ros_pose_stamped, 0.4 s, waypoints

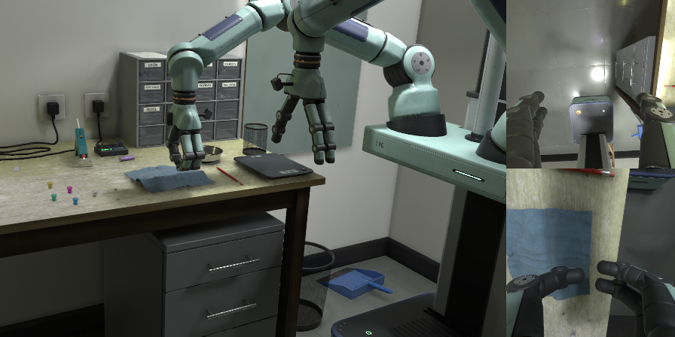R 738 -349 64, 0 0 -100, 0 100 0, 16, tips 0 -20 158, 15 19 160, -15 18 160. L 605 -21 200, 0 0 -100, 0 -100 0, 152, tips 0 92 177, 15 -91 178, -15 -91 178. Camera 1405 999 532, -53 -80 -29, -84 54 6
right_pose: {position: {x: 0.7384, y: -0.3485, z: 0.0638}, orientation: {x: 0.000, y: -1.000, z: 0.000, w: 0.001}}
right_gripper: {position: 0.0165}
right_thumb: {thumb_x: 0.0000, thumb_y: -0.0203, thumb_z: 0.1582}
right_index: {index_x: 0.0152, index_y: 0.0188, index_z: 0.1601}
right_middle: {middle_x: -0.0152, middle_y: 0.0185, middle_z: 0.1600}
left_pose: {position: {x: 0.6048, y: -0.0215, z: 0.1996}, orientation: {x: -1.000, y: 0.000, z: 0.000, w: 0.000}}
left_gripper: {position: 0.1523}
left_thumb: {thumb_x: 0.0000, thumb_y: 0.0920, thumb_z: 0.1766}
left_index: {index_x: 0.0152, index_y: -0.0906, index_z: 0.1780}
left_middle: {middle_x: -0.0152, middle_y: -0.0906, middle_z: 0.1780}

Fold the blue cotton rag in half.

right_pose: {position: {x: 0.7310, y: -0.3539, z: 0.0027}, orientation: {x: 0.004, y: -1.000, z: -0.001, w: 0.001}}
right_gripper: {position: 0.0167}
right_thumb: {thumb_x: 0.0000, thumb_y: -0.0204, thumb_z: 0.1583}
right_index: {index_x: 0.0152, index_y: 0.0190, index_z: 0.1600}
right_middle: {middle_x: -0.0152, middle_y: 0.0189, middle_z: 0.1596}
left_pose: {position: {x: 0.6048, y: -0.0214, z: 0.1997}, orientation: {x: -1.000, y: 0.000, z: 0.000, w: 0.000}}
